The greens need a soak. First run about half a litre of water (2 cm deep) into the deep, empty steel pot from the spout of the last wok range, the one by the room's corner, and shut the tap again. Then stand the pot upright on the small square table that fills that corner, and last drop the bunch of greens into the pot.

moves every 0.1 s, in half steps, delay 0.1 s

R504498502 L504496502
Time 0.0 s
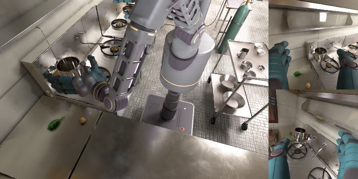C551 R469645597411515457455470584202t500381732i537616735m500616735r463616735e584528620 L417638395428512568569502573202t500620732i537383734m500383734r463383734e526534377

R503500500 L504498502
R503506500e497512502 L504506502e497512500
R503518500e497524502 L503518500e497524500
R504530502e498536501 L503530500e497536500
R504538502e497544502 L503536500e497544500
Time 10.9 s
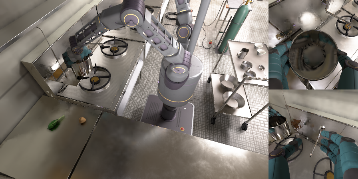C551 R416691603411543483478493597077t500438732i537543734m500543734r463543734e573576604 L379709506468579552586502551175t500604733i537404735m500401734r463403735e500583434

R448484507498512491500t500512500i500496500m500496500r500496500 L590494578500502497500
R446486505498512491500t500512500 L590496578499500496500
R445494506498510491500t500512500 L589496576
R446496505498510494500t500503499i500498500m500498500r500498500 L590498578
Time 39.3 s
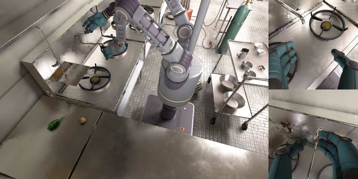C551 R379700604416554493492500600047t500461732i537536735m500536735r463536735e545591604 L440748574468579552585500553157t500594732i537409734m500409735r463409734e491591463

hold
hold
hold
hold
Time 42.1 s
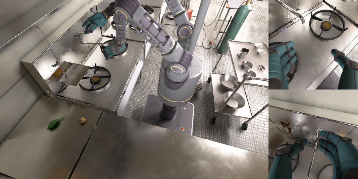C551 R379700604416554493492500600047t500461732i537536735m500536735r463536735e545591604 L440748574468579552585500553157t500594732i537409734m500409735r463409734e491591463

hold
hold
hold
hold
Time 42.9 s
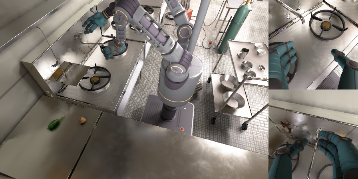C551 R379700604416554493492500600047t500461732i537536735m500536735r463536735e545591604 L440748574468579552585500553157t500594732i537409734m500409735r463409734e491591463

R533490531500508500500t500489500i500511500m500511500r500511500 Lt500508500i500492500m500492500r500492500
R552484553500514497500t500485500i500515500m500515500r500515500 Lt500511500i500487500m500487500r500487500
R565482567500518497500t500482500i500517500m500517500r500517500 Lt500516500i500487500m500484500r500484500
R576482578501520494500t500482500i500518500m500518500r500518500 Lt500519500i500483500m500489501r500489501
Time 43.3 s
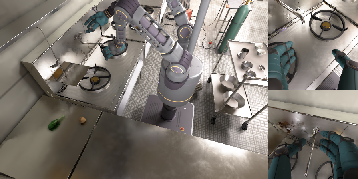C551 R384699611416554497497500600065t500452732i537546735m500546735r463546735e548586601 L440748574468579552585500553171t500600732i537401735m500401735r463401734e491591463

R580486580501520494500t500481500i500518500m500518500r500518500 Lt500513501i500487500m500491501r500492501
R584490582501520494500t500481500i500518500m500518500r500518500e540474490 Lm500492500r500493500
R586496578499520496500t500480500i500518500m500518500r500518500e537478493 L503494498t500503499
R589502576499520496500t500481500i500518500m500518500r500518500e535480497 L506476498t500502499
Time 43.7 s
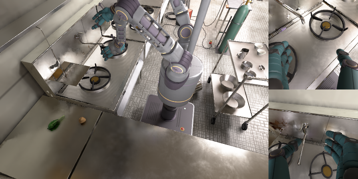C551 R400697628418556508510500599109t500431732i537568735m500568735r463568735e557579596 L440748574468579552585500553202t500618732i537383734m500386735r463386735e491591463

R589506573501518494500t500480500i500518500m500518500r500518500e534484499 L512456499r500499500
R594514570500516493500t500481499i500518499m500518499r500518499e532488503 L516436501
R596518568498514494500t500482499i500518499m500518499r500518499 L520430500
R596520568498514494500t500483500i500517500m500517500r500517500 L520424503
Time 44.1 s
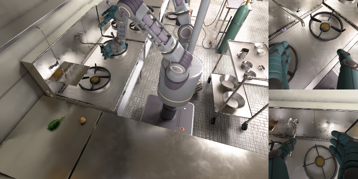C551 R418698643421558518522501597154t500408732i537590735m500590735r463590735e566574596 L442741574468579553585500552202t500620731i537383734m500383735r463383734e497586462

R593524565498514494500t500482500 L520424503
R595524564499514496500t500487501i500513500m500509501r500509501 L520424503
R595522564499514496500i500510500m500510500r500510500 L518424501
R594520562499514496500 L518426501
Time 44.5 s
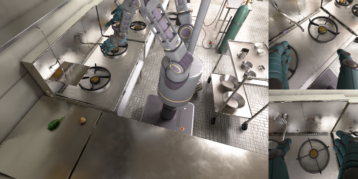C551 R437704657424561524531502595193t500387732i537609735m500608735r463608735e573572597 L446726575468579553585499552202t500620731i537383734m500383735r463383734e511574464

R591518562498514494500t500495499 L518426501
R592522566498514494500 L518426501
R592520566498514494500 L520426503e586468528
R593522565498514494500e526504518 L517436502e572476523
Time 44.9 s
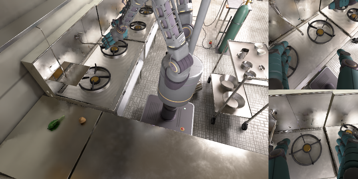C551 R456708671428563530540502592202t500382732i537617735m500617735r463617735e580572599 L450711576468578553585499552202t500620731i537383734m500383735r463383734e529566467

R595520564499514496500e523504518 L511448502e556484521
R595520564499514496500e519506516 L506470498e533492518
R593520565499514496500e516506515 Le512498513
R594522562498514494500e514508515 L500498497
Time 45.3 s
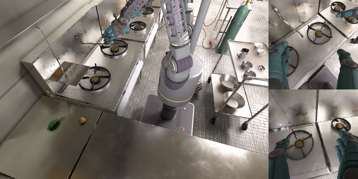C551 R475714685433565535548502588202t500380731i537617735m500617735r463617735e586572603 L452701576468579553585499552202t500620731i537383734m500383735r463383735e541561468

R595526561498516494500e512508516
R597526557498516494500
R601528555498516494500
R601530549499516496500
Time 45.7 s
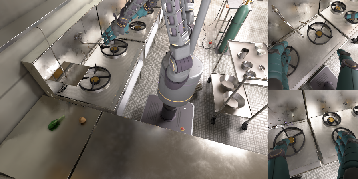C551 R494719698439568541557502582202t500380731i537617735m500617735r463617735e590573606 L452701576468579552585500552202t500620731i537383734m500383735r463383735e541561469

R601534545496518495500
R601538539496518495500
R603540538496518495500
R604542530496518495500
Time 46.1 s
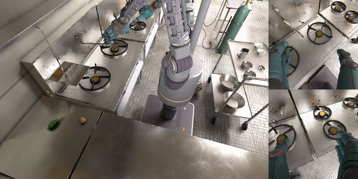C551 R515727707445571545566502575202t500380731i537617735m500617735r463617735e591575609 L452701576468579552585500553202t500620731i537383734m500383735r463383735e541561469

R606544526495518494500
R604546520495518494500
R605550517495520494500
R602552509495520496500
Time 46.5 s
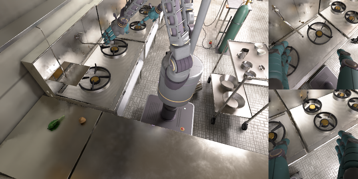C551 R536737713453574549574503567202t500380731i537617735m500617735r463617735e591578613 L452701576468579552585500553202t500620731i537383734m500383735r463383735e541561469

R602554504494520495500
R604556500494520495500e495528534
R601558495494518495500
R601558492494520495500
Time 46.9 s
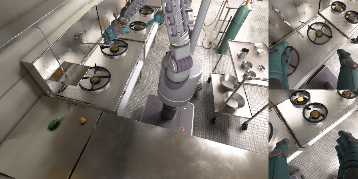C551 R557749715461577551582504557202t500380731i537617735m500617735r463617735e591583619 L452701576468579552585500552202t500620731i537383734m500383735r463383735e541561469

R598558492494520495500
R600558490494520495500
R600560490492518496500
R601560492492520496500
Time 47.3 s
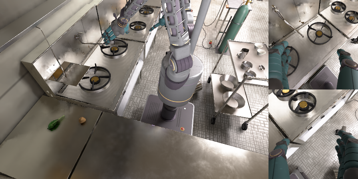C551 R577762714470580552589504545202t500380731i537617735m500617735r463617735e589590626 L452701576468579552585500553202t500620731i537383734m500383735r463383735e541561469

R601560492492520496500
R600558490492520493500e504550542
R600558490492518493500
R600558490494520495500
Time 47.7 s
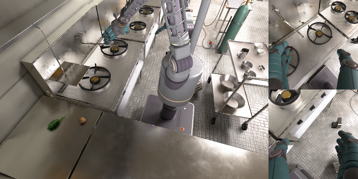C551 R598775712478584550594505533202t500380731i537617735m500617735r463617735e590599635 L452701576468579552585500553202t500620731i537383734m500383735r463383735e541561469

R599560489494520495500
R596562486494520495500
R595562484494520495500
R596564478492522496500
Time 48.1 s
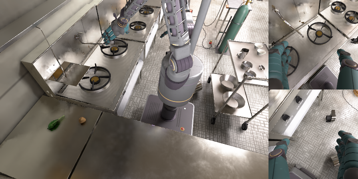C551 R620790710488587548598504519202t500380731i537617735m500617735r463617735e594613645 L452701576468579552585500553202t500620731i537383734m500383735r463383735e541561469

R594564475495522496500e521568539
R591568472495522496500
R589568469495522496500
R585570467493524498500
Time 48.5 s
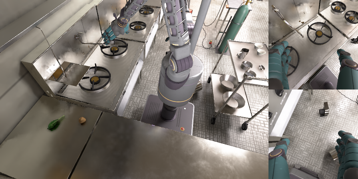C551 R637802706495589545600503505202t500380731i537617735m500617735r463617735e598623651 L452701576468579552585500553202t500620731i537383734m500383735r463383735e541561469

R583570464494524499500
R580572460496524498500
R578572454496524498500
R576574451496526498500e528582521
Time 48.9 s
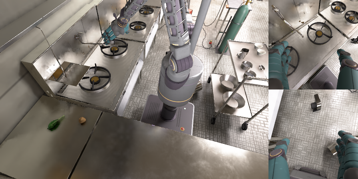C551 R654818699501591542599503489202t500380731i537617735m500617735r463617735e604638657 L452701576468579552585500552202t500620731i537383734m500383735r463383735e541561469

R575574450494526499500
R569574446494526499500
R567574443496526501500
R565576439497526500500 L500498497
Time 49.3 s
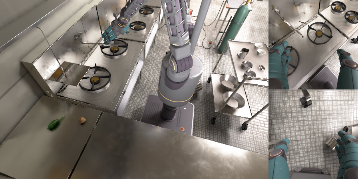C551 R669834689508592537596503471202t500380731i537617735m500617735r463617735e612654661 L452701576468579552585500552202t500620731i537383734m500383735r463383735e541561469

R565576437497526500500e541584505
R561576437497524500500
R561576437496526501500
R561578437496526501500
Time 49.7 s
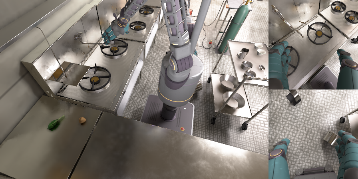C551 R684852676514593533588503453202t500380731i537617735m500617735r463617735e623674661 L452701576468579552585500553202t500620731i537383734m500383735r463383735e540561469

R562576439497526500500
R563574438497524500500
R561576437496526501500e553574481
R562576439496526501500e559570476
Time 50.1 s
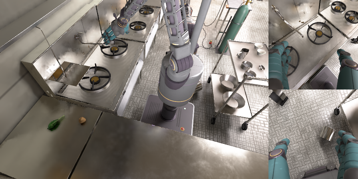C551 R695867665518594528579503439202t500380731i537617735m500617735r463617735e631686659 L452701576468579552585500553202t500620731i537383734m500383735r463383735e540561469

R562576439496526501500e559572471
R562574439496526501500e558568467
R562574439496526501500e563570461
R559572441497524500500e561568457
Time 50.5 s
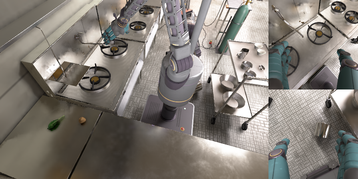C551 R707883652521595521567502425202t500380731i537617735m500617735r463617735e644700653 L452701576468579552585500553202t500620731i537383734m500383735r463383735e541562469

R554566445497522500500e555564457
R542552456497518500500
R530534470497512500500
R516516485
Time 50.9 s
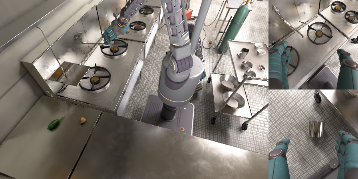C551 R718897641523596515554500416202t500380731i537617735m500617735r463617735e656712645 L452701576468579552585500553202t500620731i537383734m500383735r463383735e540562469

R505502494
hold
hold
hold
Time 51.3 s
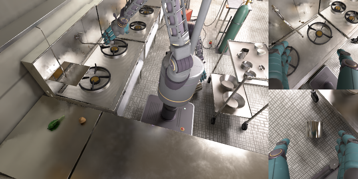C551 R720900639524596514552500415202t500380731i537617735m500617735r463617735e658714643 L452701576468579552585500552202t500620731i537383734m500383735r463383735e540562469

hold
hold
R500496500 L501496494
R500494500
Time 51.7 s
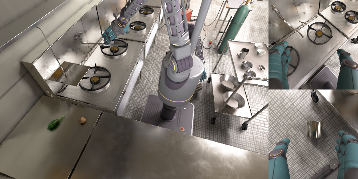C551 R720900639524596514552500415202t500380731i537617735m500617735r463617735e657714643 L452701576468579552585500552202t500620731i537383734m500383735r463383735e540562469

hold
hold
hold
hold
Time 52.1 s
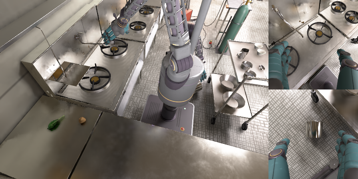C551 R720899639524596514552500415202t500380731i537617735m500617735r463617735e657714643 L452701576468579552585500553202t500620731i537383734m500383735r463383735e540562469

R499502498
R499508498e503512498 L502496496e511508504
R502514499e503520498 Le518514504
R502520499e504524499 L502496496e522520503
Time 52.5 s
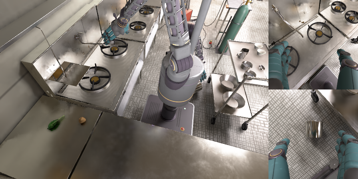C551 R720901640524596514552500415202t500380731i537617735m500617735r463617735e658716643 L452701576468579552585500553202t500620731i537383734m500383735r463383735e542563469

R502522499e502528499 Le524522502
R499528498e502534499 Le526526505
R500532500e500538500 Le528528504
R500536500e502542499 L500494500e530532503
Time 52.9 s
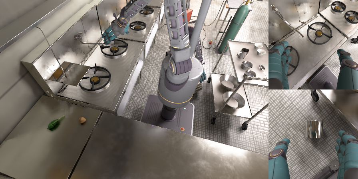C551 R720907639524596514552500415202t500380731i537617735m500617735r463617735e658722643 L452701576468579552585500552202t500620731i537383734m500383735r463383735e546568468

R502538499e502546499 Le531536502
R500542497e500548500 Le530538500
R500542500e499550498 Le529538499
R500544500e500550497 Le527538500
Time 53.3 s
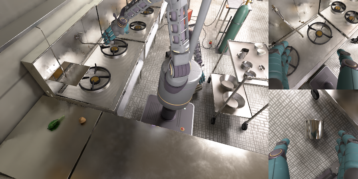C551 R720915639524596514552500415202t500380731i537617735m500617735r463617735e658731643 L452701576468579552585500553202t500620731i537383734m500383735r463383735e552575467

R500544500e500550497 L502498499e524540499
R500544497e500550497 Le522540499
R499542498e499548498 Le522540499
R502538499e500546500 Le520540497
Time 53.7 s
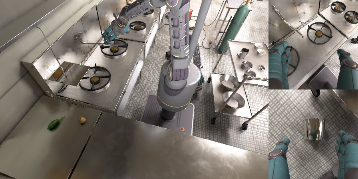C551 R720924639524596514552500415202t500380731i537617735m500617735r463617735e658738643 L452701576468579552585500553202t500620731i537383735m500383735r463383735e555581466

R500536500e500542500 Le519542498
R502532499e500538500 L502498499e516538498
R500528500e500534500 Le512532499
R500524500e502530499 L499498498e510526500
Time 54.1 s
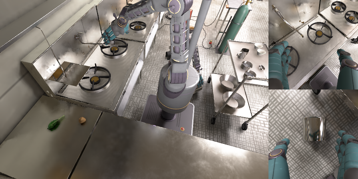C551 R720933639524596514552500415202t500380731i537617735m500617735r463617735e658748643 L453701576468579552585500553202t500620731i537383735m500383735r463383735e560590464

R500520500e502526499 Le507522502
R500514497e499520498
R499508498e499514498
R500502500e503508498 L500498497
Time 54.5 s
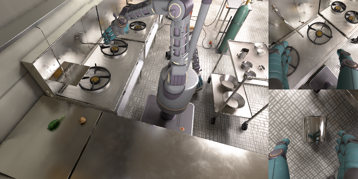C551 R720936639524596514552500415202t500380731i537617735m500617735r463617735e658751643 L452701576468579552585500553202t500620731i537383735m500383735r463383735e560593464

Re503504498
hold
hold
hold
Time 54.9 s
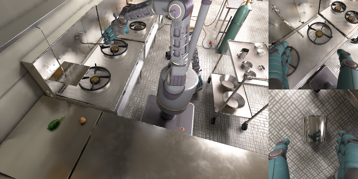C551 R720937640524596514552500415202t500380731i537617735m500617735r463617735e658751643 L452701576468579552585500553202t500620731i537383735m500383735r463383735e561594464

R507516500502502499500
R517534502503502498500
R524556505503502498500
R529562506504502495500
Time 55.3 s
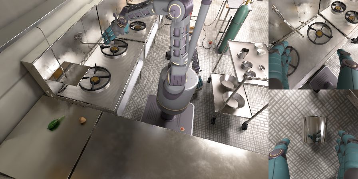C551 R722940640524596514551500414202t500380731i537617735m500617735r463617735e658755641 L452701576468579552585500553202t500620731i537383735m500383735r463383735e561594464

R528568507504502495500
R525570507504502495500
R519572506505502496500
R514570505
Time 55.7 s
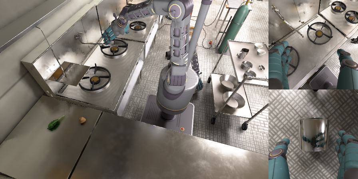C551 R727954642527595515550500414202t500380731i537617735m500617735r463617735e661769633 L452701576468579552585500553202t500620731i537383735m500383735r463383735e561594464

R508562504
R505552504
R503544500
R503538500
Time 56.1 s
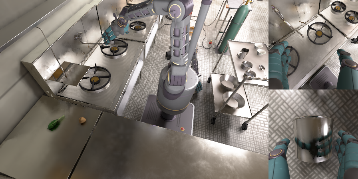C551 R729968643527595516550500413202t500380731i537617735m500617735r463617735e664782621 L452701576468579552585500553202t500620731i537383735m500383735r463383735e561594464

R504534502
R504530502
R506518501
hold
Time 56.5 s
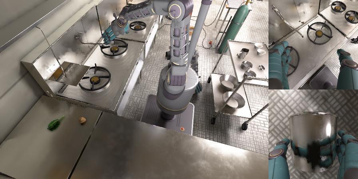C551 R730975643528595515550500413202t500380731i537617735m500617735r463617735e667790609 L452701576468579552585500553202t500620731i537383735m500383735r463383735e560594464

hold
hold
hold
hold
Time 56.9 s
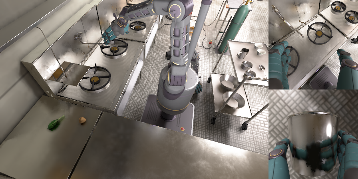C551 R731976643528595516550500413202t500380731i537617735m500617735r463617735e668792606 L452701576468579552585500553202t500620731i537383735m500383735r463383735e561594464

hold
R496494498
hold
hold
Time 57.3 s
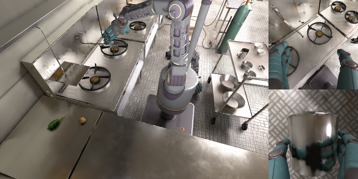C551 R731976643528595517550501413202t500380731i537617735m500617735r463617735e668792607 L452701576468579552585500553202t500620731i537383735m500383735r463383735e561594464

hold
hold
hold
Rt500507501i500495500m500495500r500495500
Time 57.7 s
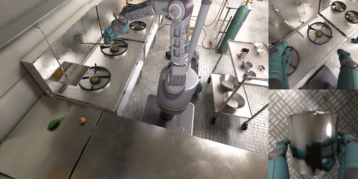C551 R730976643528595517550501413202t500380731i537617735m500617735r463617735e667792607 L452701576468579552585500553202t500620731i537383735m500383735r463383735e561594464

Rt500512501i500489500m500489500r500489500
Rt500512500i500489500m500489500r500489500
Rt500509499i500490499m500490499r500490499
Rt500507499i500490499m500490499r500490499
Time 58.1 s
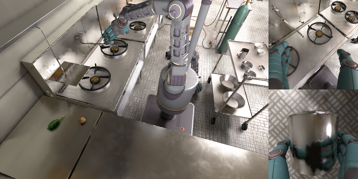C551 R730976643528595517550501413187t500391733i537606735m500606735r463606735e667792607 L452701576468579552585500553202t500620731i537383735m500383735r463383735e561594464

Rt500496500i500501500m500501500r500489500
Rt500501502i500497501m500498501r500499501
Rt500515505i500492503m500492503r500497502
Rt500527506i500484503m500484503r500490503
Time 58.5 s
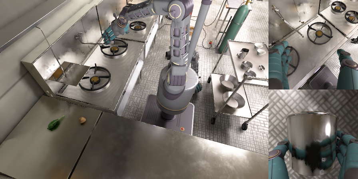C551 R730976643528595517550501413185t500390732i537603735m500603735r463597735e667792608 L452701576468579552585500553202t500620731i537383735m500383735r463383735e561594464

Rt500530505i500483503m500484502r500485502
Rt500530504i500480502m500482502r500483502
Rt500531504
hold
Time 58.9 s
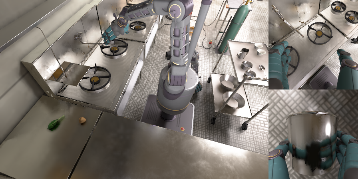C551 R730976643528595517550501413177t500393733i537600735m500599735r463595736e668791608 L452701576468579552585500553202t500620731i537383735m500383735r463383735e561594464

Rt500532504r500486502
hold
hold
hold
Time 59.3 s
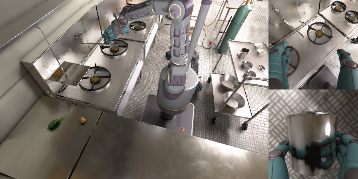C551 R730976643528595517550501413177t500393733i537600735m500598735r463595735e668791607 L452701576468579552585500553202t500620731i537383735m500383735r463383735e561594464

hold
hold
hold
R496490498
